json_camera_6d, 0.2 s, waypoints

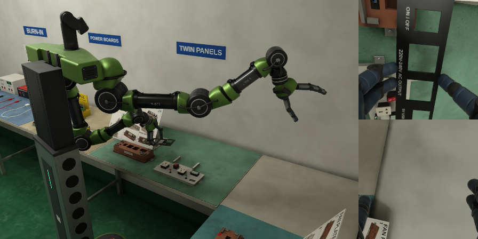R 509 -58 1243, 82 56 13, 56 -72 -41, 126, tips 0 -75 146, 12 73 146, -12 74 147. L -128 127 1898, 31 85 43, 54 -53 66, 53, tips 0 34 145, 12 -35 147, -12 -35 147. Base. Camera 1831, -2 -91 -41
{"right": {"position": [0.509, -0.058, 1.243], "rotation": [0.140, -0.406, 0.903, 0.557, -0.722, -0.410], "gripper": 0.126, "thumb": [0.000, -0.075, 0.146], "index": [0.012, 0.073, 0.146], "middle": [-0.012, 0.074, 0.147]}, "left": {"position": [-0.128, 0.127, 1.898], "rotation": [-0.785, -0.028, 0.619, 0.536, -0.530, 0.657], "gripper": 0.053, "thumb": [0.000, 0.034, 0.145], "index": [0.012, -0.035, 0.147], "middle": [-0.012, -0.035, 0.147]}, "base": [0.000, 0.000, 0.000]}

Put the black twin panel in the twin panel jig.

{"right": {"position": [0.509, -0.058, 1.243], "rotation": [0.140, -0.405, 0.903, 0.557, -0.722, -0.410], "gripper": 0.126, "thumb": [0.000, -0.075, 0.146], "index": [0.012, 0.074, 0.146], "middle": [-0.012, 0.074, 0.147]}, "left": {"position": [-0.191, 0.118, 1.921], "rotation": [-0.805, -0.092, 0.586, 0.550, -0.487, 0.679], "gripper": 0.038, "thumb": [0.000, 0.019, 0.142], "index": [0.012, -0.022, 0.145], "middle": [-0.012, -0.022, 0.145]}, "base": [0.000, 0.000, 0.000]}
